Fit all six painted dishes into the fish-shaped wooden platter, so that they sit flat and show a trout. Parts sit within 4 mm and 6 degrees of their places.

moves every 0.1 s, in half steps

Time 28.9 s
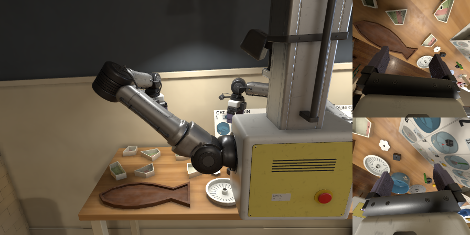C520 R571608522493600500565505576094e649574491 L469591504501600505593497538094e447530424

hold
B500502496
B500506484
B500511468
B500517453
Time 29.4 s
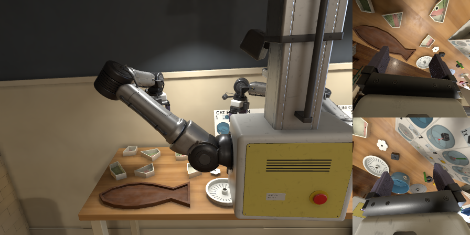C520 R577608522493600500570505571094e651574487 L473591511501600505595497532094e446530430

B499522442
B498524434
B497525430
B495525430
B494524435
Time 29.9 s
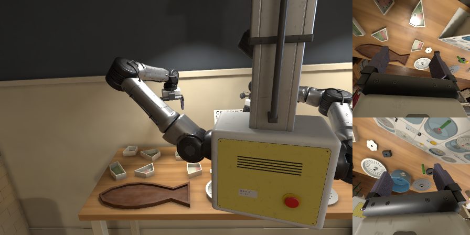C520 R595608518493600502586505551094e659574467 L492591533502600505600497507094e446530460

B494520443
B495515455
B497508469
B499502485
hold
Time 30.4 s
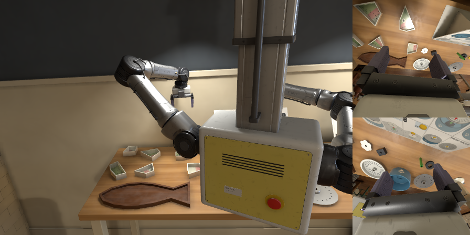C520 R605608513493600503591505540094e662574452 L504591540503600504600497494094e450530477

hold
hold
hold
hold
hold
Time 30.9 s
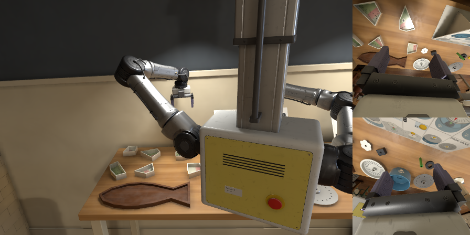C520 R605608513494600503591505541094e662574452 L504591540503600505600497495094e450530477

R500498500
R500496500
R500492500e500492500 L500502500e499494502
R500488500e500486500 Le500488504
R500484500e500482500 Le499486506
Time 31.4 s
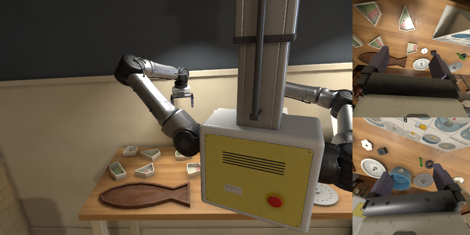C520 R605606513494600503591505541094e662572452 L504591540503600505600497495094e450529477

R500482500e500480500 Le499486506
R500476500e500476500 Le499484506
R500472500e500474500 Le498480508
R500470500e500470500 Le498478511
R500468500e500466500 Le498476511
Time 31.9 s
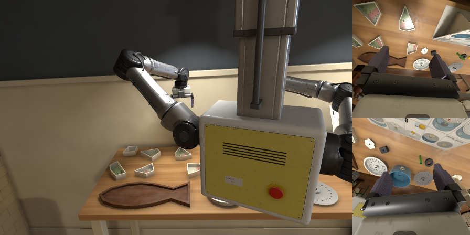C520 R604599513494600503591505541094e662565452 L504591540503600505600497495094e450524479

R500464500e500464500 Le500474512
R500462500e500462500 Le500472512
R500460500e500460500 Le499472513
R500458500e500458500 L500502500e501472514
R500456500e500458500 Le501470514
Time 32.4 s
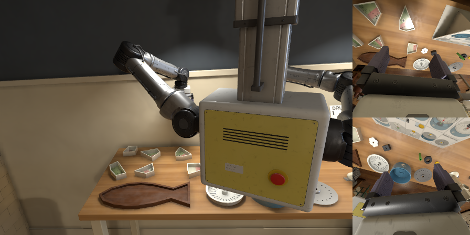C520 R605588513494600503591505541094e662555452 L504592540503600505600497495094e450516483

R500456500e500456500 Le503470515
R500456500e500456500 Le503470515
R500454500e500456500 Le503470515
R500454500e500456500 Le504470516
R500456500e500456500 Le504470516
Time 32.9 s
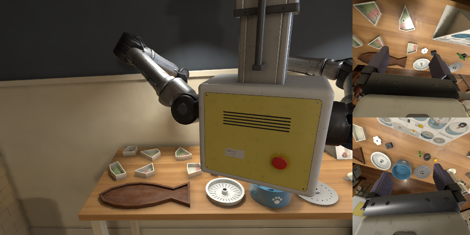C520 R605575513494600503591505541094e661543452 L504592540503600504600497495094e451508487

R500456500e500456500 Le504472516
R500456500e500458500 Le504472516
R500458500e500458500 Le506472517
R500460500e500458500 Le508472518
R500462500e500460500 Le508472518
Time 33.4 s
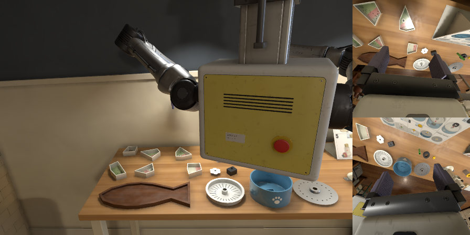C520 R605564513494600503591505541094e661531452 L504592540503600504600497495094e452500492

R500466500e500462500 L500498500e508472518
R500468500e500464500 Le507476516
R500470500e500470500 Le506482513
R500472500e500474500 Le506484510
R500476500e500476500 Le506486510
